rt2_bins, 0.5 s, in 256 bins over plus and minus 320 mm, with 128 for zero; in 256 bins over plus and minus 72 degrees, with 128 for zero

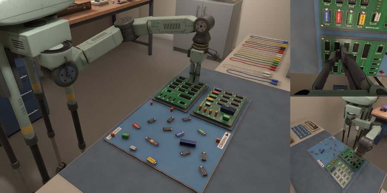R 704 325 75, -1 -1 -100, -10 -99 1, 15. Base. Camera 877 -584 585, -35 75 -56, 90 43 1

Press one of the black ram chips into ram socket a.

0 135 140 124 127 128 123 255 128 128 128
